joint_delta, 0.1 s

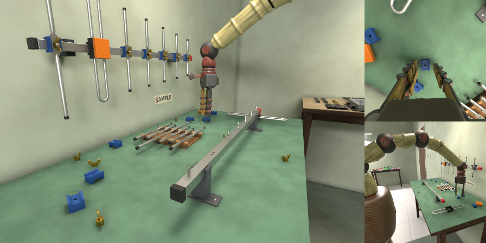R joints 6 58 15 53 0 53 139, 810 -75 49, 1 0 -100, -58 82 -1, 42. Torso joints 266. Base. Camera 547 824 246, 39 -89 -26, -92 -40 0

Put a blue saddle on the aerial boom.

R500509502496500494502500
